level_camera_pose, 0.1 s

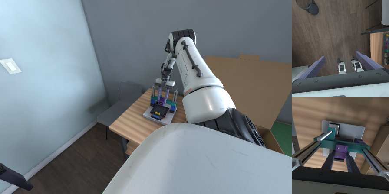R 123 453 605, -10 98 -18, 88 0 -47, 41. L -402 399 32, 0 100 0, 50 0 87, 128. Base. Head -60 34. Camera 591, 0 57 82, 100 0 0
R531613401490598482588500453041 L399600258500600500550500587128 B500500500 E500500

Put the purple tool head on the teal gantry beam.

R531614401490598482588500453030 E501500
